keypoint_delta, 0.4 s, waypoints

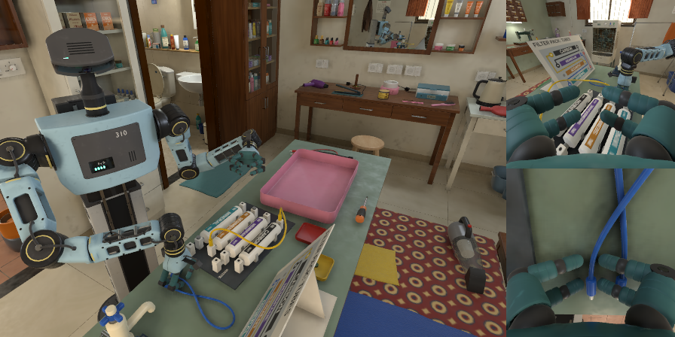R -238 772 642, 0 100 0, -45 0 -89, 17, tips 19 -16 109, 19 17 109, -19 16 109, -19 -17 109. L -32 529 917, -9 15 -98, -100 0 9, 24, tips 19 20 109, 19 -20 109, -19 -20 109, -19 20 109. Base. Camera 764, 0 49 87, 100 1 0

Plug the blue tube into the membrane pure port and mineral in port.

R499504499495499489506499511t500507501i500493501m500498501r500501501 L500500499505500500496500501t500500500i500500500m500500500r500500500 B500500500
